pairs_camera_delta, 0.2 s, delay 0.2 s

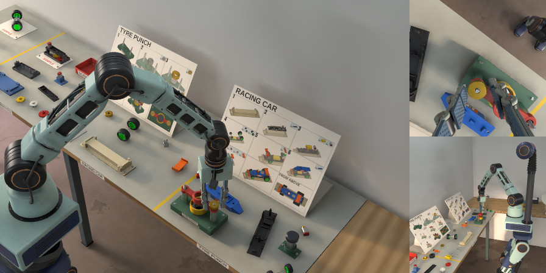R 29 206 1723, -1 74 67, -98 11 -14, 41. Base. Camera 1414, 2 -74 -67

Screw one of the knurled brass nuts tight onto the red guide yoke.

position x=+0 y=+0 z=+0 rotation rx=+0.8 ry=-23.3 rz=-20.6 grip=-21 | base forward=+0 left=+0 turn_left=+0.0
